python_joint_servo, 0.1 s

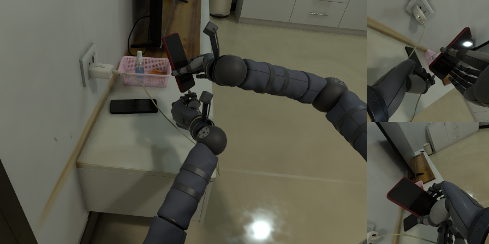R joints 91 33 -75 98 29 -95 148, 698 -170 584, 81 28 -52, 30 -95 -6, 72, tips 15 3 125, 22 90 125, 5 90 125, -12 89 122, -28 87 109. L joints 55 -1 -57 88 -7 -58 144, 653 -172 502, 50 -86 -11, -84 -51 18, 0, tips 25 -43 123, 21 -56 127, 4 -46 123, -11 -42 118, -27 -49 109. Torso joints 86. Camera 156 360 983, 55 -56 -62, -66 -74 9
right.servo_j([1.580, 0.576, -1.302, 1.702, 0.500, -1.660, 2.580])
right.gripper.move(0.072)
right.move_thumb(0.015, 0.003, 0.125)
right.move_index(0.022, 0.090, 0.125)
right.move_middle(0.005, 0.090, 0.125)
right.move_ring(-0.012, 0.089, 0.122)
right.move_little(-0.028, 0.087, 0.109)
left.servo_j([0.964, -0.016, -1.002, 1.533, -0.121, -1.011, 2.520])
left.gripper.move(0.000)
left.move_thumb(0.025, -0.043, 0.123)
left.move_index(0.021, -0.056, 0.127)
left.move_middle(0.004, -0.046, 0.123)
left.move_ring(-0.011, -0.042, 0.118)
left.move_little(-0.027, -0.049, 0.109)
torso.move(0.086)

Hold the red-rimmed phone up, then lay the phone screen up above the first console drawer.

right.servo_j([1.579, 0.574, -1.304, 1.701, 0.507, -1.666, 2.575])
right.gripper.move(0.057)
right.move_thumb(0.016, 0.062, 0.108)
right.move_index(0.020, 0.057, 0.120)
right.move_middle(0.005, 0.071, 0.122)
right.move_ring(-0.011, 0.080, 0.122)
left.servo_j([0.956, -0.015, -1.003, 1.538, -0.128, -1.011, 2.521])
left.move_thumb(0.024, -0.089, 0.088)
left.move_index(0.018, -0.021, 0.108)
left.move_middle(0.006, -0.036, 0.117)
left.move_ring(-0.012, -0.041, 0.118)
left.move_little(-0.027, -0.048, 0.109)
